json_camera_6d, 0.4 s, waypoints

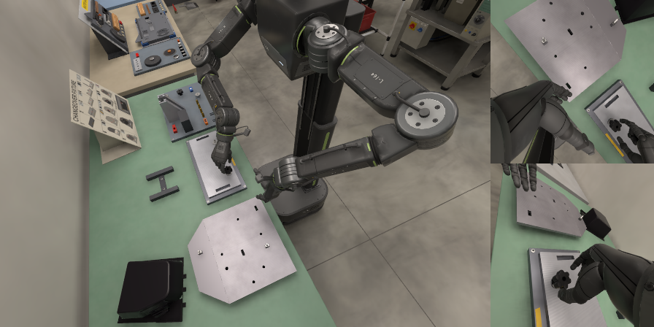R -74 11 913, 10 56 82, -39 78 -49, 26, tips 12 13 104, 13 66 105, 5 36 63, -8 34 56, -18 33 50. L 42 70 777, -48 -26 84, -13 -92 -37, 81, tips 13 11 103, 17 -89 104, 3 -90 105, -11 -90 102, -24 -88 86. Base. Camera 1701, -11 -57 -82
{"right": {"position": [-0.074, 0.011, 0.913], "rotation": [0.915, 0.274, -0.297, -0.392, 0.778, -0.490], "gripper": 0.026, "thumb": [0.012, 0.013, 0.104], "index": [0.013, 0.066, 0.105], "middle": [0.005, 0.036, 0.063], "ring": [-0.008, 0.034, 0.056], "little": [-0.018, 0.033, 0.050]}, "left": {"position": [0.042, 0.070, 0.777], "rotation": [-0.867, 0.287, -0.406, -0.133, -0.921, -0.367], "gripper": 0.081, "thumb": [0.013, 0.011, 0.103], "index": [0.017, -0.089, 0.104], "middle": [0.003, -0.090, 0.105], "ring": [-0.011, -0.090, 0.102], "little": [-0.024, -0.088, 0.086]}, "base": [0.000, 0.000, 0.000]}

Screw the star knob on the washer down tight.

{"right": {"position": [-0.073, 0.015, 0.917], "rotation": [0.990, 0.032, -0.139, -0.105, 0.824, -0.557], "gripper": 0.026, "thumb": [0.012, 0.013, 0.104], "index": [0.013, 0.066, 0.105], "middle": [0.005, 0.036, 0.063], "ring": [-0.008, 0.034, 0.056], "little": [-0.018, 0.033, 0.050]}, "left": {"position": [0.042, 0.070, 0.777], "rotation": [-0.868, 0.287, -0.406, -0.133, -0.921, -0.367], "gripper": 0.081, "thumb": [0.013, 0.010, 0.103], "index": [0.017, -0.089, 0.104], "middle": [0.004, -0.089, 0.105], "ring": [-0.010, -0.089, 0.103], "little": [-0.024, -0.088, 0.086]}, "base": [0.000, 0.000, 0.000]}
